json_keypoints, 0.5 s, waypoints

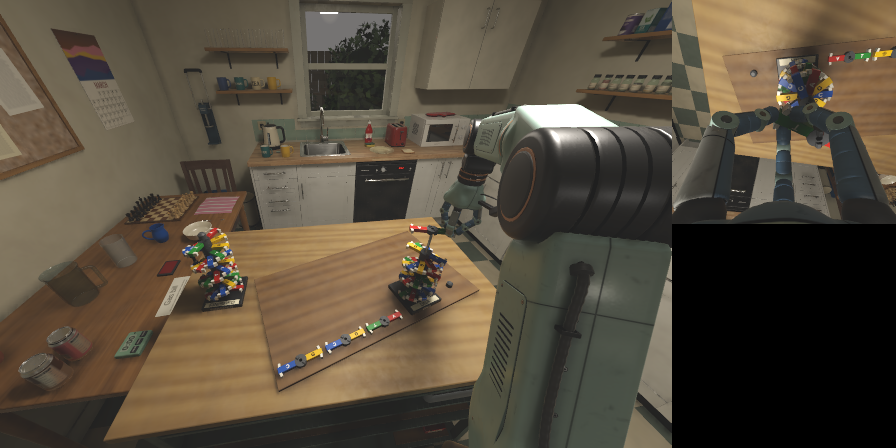R 373 -338 1201, 0 -1 -100, 58 82 -1, 14, tips 0 -15 144, 13 8 144, -13 7 144. Base. Head -25 35. Camera 50 173 1573, 75 -35 -57, -42 -91 0
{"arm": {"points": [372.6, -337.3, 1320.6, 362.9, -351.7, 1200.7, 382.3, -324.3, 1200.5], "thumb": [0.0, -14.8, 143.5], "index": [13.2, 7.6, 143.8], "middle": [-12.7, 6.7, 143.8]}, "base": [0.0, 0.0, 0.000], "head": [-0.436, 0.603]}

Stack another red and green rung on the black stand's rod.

{"arm": {"points": [372.1, -338.6, 1300.6, 365.9, -347.9, 1180.7, 377.6, -331.7, 1180.5], "thumb": [0.0, 2.4, 133.4], "index": [-11.6, -4.7, 126.8], "middle": [12.3, -6.3, 125.8]}, "base": [-0.2, 0.0, 0.000], "head": [-0.433, 0.603]}
